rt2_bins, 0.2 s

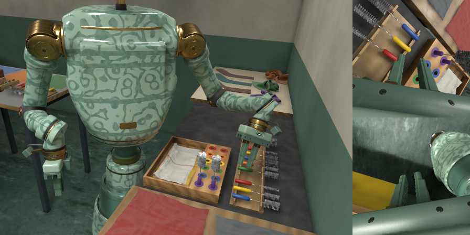R 247 -237 46, 13 -1 -99, -99 9 -13, 15. L 323 384 119, 32 -38 -87, -14 -92 36, 26. Base. Camera 987 -77 646, -86 26 -43, 27 96 5

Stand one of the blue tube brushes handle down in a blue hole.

0 128 128 128 128 128 128 220 129 132 128 127 148 143 195 128 128 128
